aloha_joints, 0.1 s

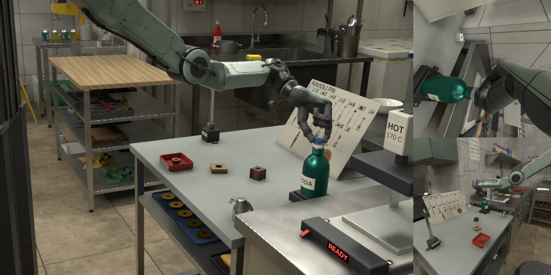R joints -34 48 39 -60 -82 26, 749 203 213, -4 -76 -64, 100 -7 2, 8, tips 21 37 148, 21 73 150, 9 54 76, -13 52 68. Torso joints 753. Base. Camera 256 -1158 663, 11 94 -31, 99 -10 4
[-0.594, 0.840, 0.689, -1.047, -1.439, 0.462, 0.07, 0.021, 0.037, 0.148, 0.021, 0.073, 0.150, 0.009, 0.054, 0.076, -0.013, 0.052, 0.068, 0.753, 0.000, 0.000, 0.000]

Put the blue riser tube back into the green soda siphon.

[-0.593, 0.840, 0.681, -1.046, -1.431, 0.471, 0.00, 0.021, 0.045, 0.146, 0.022, 0.064, 0.147, 0.009, 0.053, 0.076, -0.013, 0.052, 0.068, 0.753, 0.000, 0.000, 0.000]
